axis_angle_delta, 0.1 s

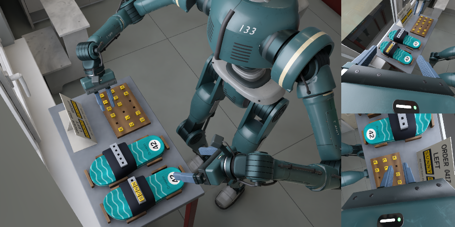R 452 -221 123, 10 48 -87, 98 -20 0, 27. L 438 200 294, 31 -72 -62, -95 -19 -26, 110. Base. Camera 772 495 1179, -37 -43 -83, -77 64 1

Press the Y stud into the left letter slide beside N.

right position: -1.8 -5.2 -0.7; rotation: -0.45 0.87 0.22 0.2
left position: 0.0 0.0 0.0
